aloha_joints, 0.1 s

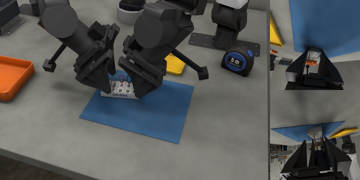R joints 41 29 94 31 50 -52, 355 63 39, -16 71 -69, -98 -21 1, 60. L joints 22 3 128 28 61 -51, 335 135 18, 11 -56 -82, 98 20 -1, 39. Camera 799 274 465, -69 -23 -68, -32 95 0
[0.376, 0.052, 2.240, 0.489, 1.065, -0.898, 0.53, 0.710, 0.498, 1.648, 0.534, 0.874, -0.899, 0.80]

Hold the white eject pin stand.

[0.376, 0.052, 2.240, 0.489, 1.065, -0.898, 0.48, 0.692, 0.487, 1.686, 0.520, 0.867, -0.918, 0.80]
